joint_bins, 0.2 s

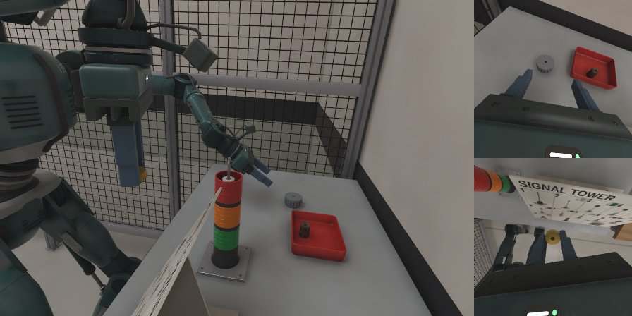R joints 111 45 -89 88 105 -106 -157, 484 -245 1084, 0 0 -100, 37 -93 -1, 27. L joints 87 46 -109 99 24 -56 -87, 624 248 871, 80 12 -58, 15 -99 0, 78. Torso joints 348. Base. Camera 657 -506 1217, -16 92 -36, 98 19 5

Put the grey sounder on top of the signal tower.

128 128 128 129 128 128 128 0 118 111 129 85 131 143 128 181 129 128 128 128
